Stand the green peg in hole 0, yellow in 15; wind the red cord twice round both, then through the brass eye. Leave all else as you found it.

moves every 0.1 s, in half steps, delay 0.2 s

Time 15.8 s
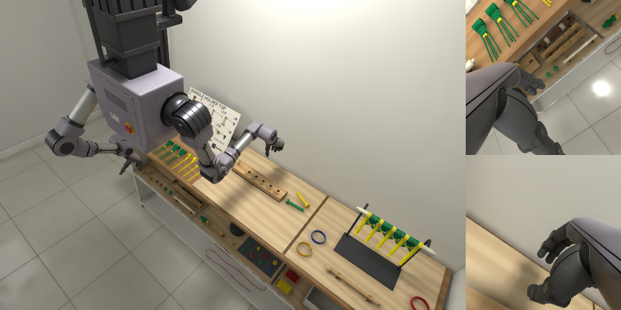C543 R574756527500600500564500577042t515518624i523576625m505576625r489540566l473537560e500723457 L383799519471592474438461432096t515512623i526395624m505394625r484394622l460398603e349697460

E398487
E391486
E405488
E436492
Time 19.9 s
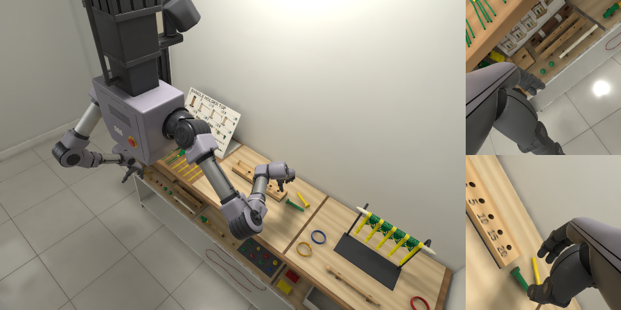C543 R584759470524597491534500594042t515518624i523576625m505576625r489540566l473537560e530702378 L383818519471592474438461432096t515512623i526395624m505394625r484394622l460398603e350715460

R500524500e517510494 L500524500e495532496
hold
hold
R500500500
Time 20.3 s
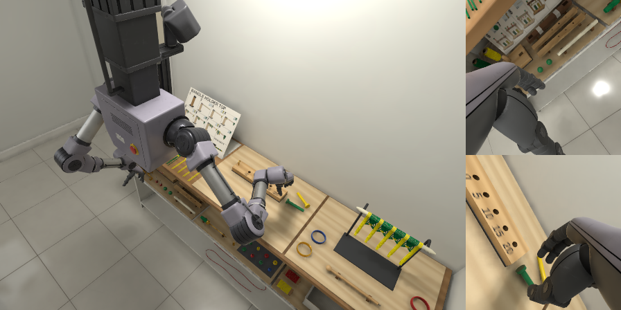C543 R584764470524597491534500594042t515518624i523576625m505576625r489540566l473537560e532705377 L383823519471592474438461432096t515512623i526395624m505394625r484394622l460398603e349721460

hold
hold
R512508502501504498500
R526518505501510498500
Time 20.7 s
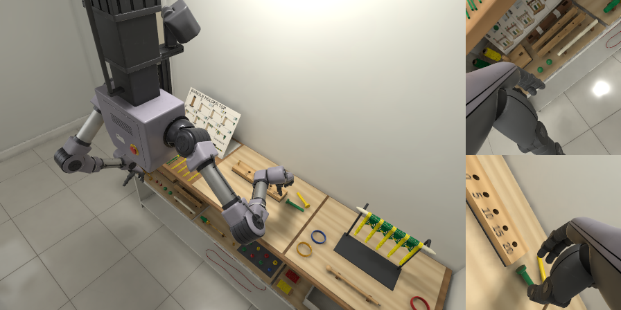C543 R584764470524597491534500594042t515518624i523576625m505576625r489540566l473537560e532705377 L383823519471592474438461432096t515512623i526395624m505394625r484394622l460398603e349721460

R545532512502518501500
R562544516504522501500
R572556518503522503500
R572564518502520507500
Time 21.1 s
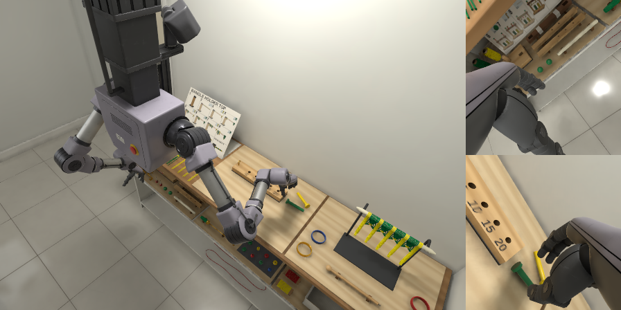C543 R593770472523597490544499590042t515518624i523576625m505576625r489540566l473537560e526723388 L383823519471592474438461432096t515512623i526395624m505394625r484394622l460398603e349721460

R558560515502516507500
R541552511502510505500
R522538504
R508524501
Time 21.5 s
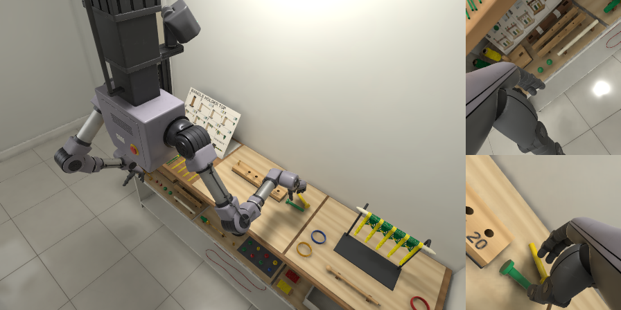C543 R605782475516598490554500584042t515518624i523576625m505576625r489540566l473537560e525734405 L383823519471592474438461432096t515512623i526395624m505394625r484394622l460398603e349721460

R503512499
R501506498500500500500
hold
hold
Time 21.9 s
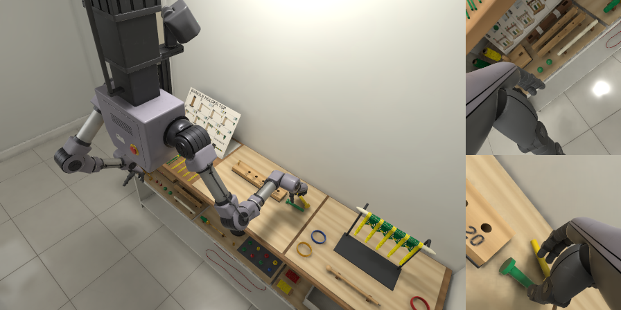C543 R606786475516598490554500584042t515518624i523576625m505576625r489540566l473537560e524735407 L383823519471592474438461432096t515512623i526395624m505394625r484394622l460398603e349721460

R500506500
R501516498500502500500
R503530499
R503538499500502500500
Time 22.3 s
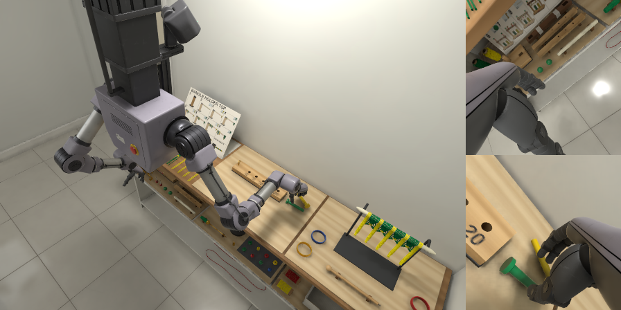C543 R606787475516598490554500584042t515518624i523576625m505576625r489540566l473537560e524736407 L383823519471592474438461432096t515512623i526395624m505394625r484394622l460398603e349721460

R503540499
R503536499
R503530499
R502524501
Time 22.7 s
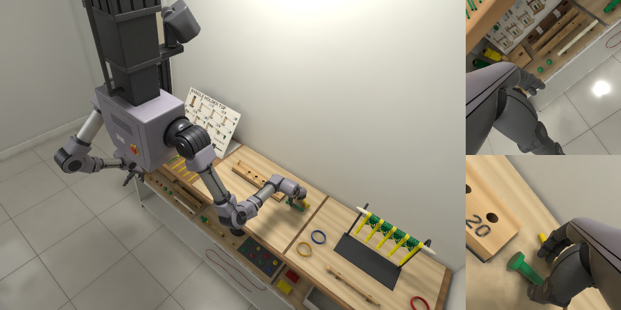C543 R606795475516598490555500583042t515518624i523576625m505576625r489540566l473537560e522738411 L383823519471592474438461432096t515512623i526395624m505394625r484394622l460398603e349721460

R500518500
R500514500
hold
R500502500
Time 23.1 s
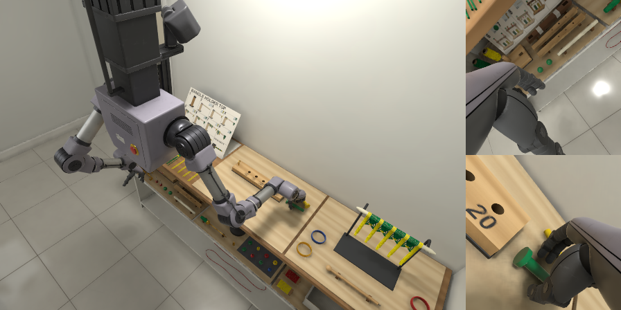C543 R606799475516598490555500583042t515518624i523576625m505576625r489540566l473537560e521739413 L383823519471592474438461432096t515512623i526395624m505394625r484394622l460398603e349721460

hold
Rt500504500i500497500m500496500
Rt500505500i500495500m500495500
Rt500505500m500495500
Rt500505500i500495500m500494500
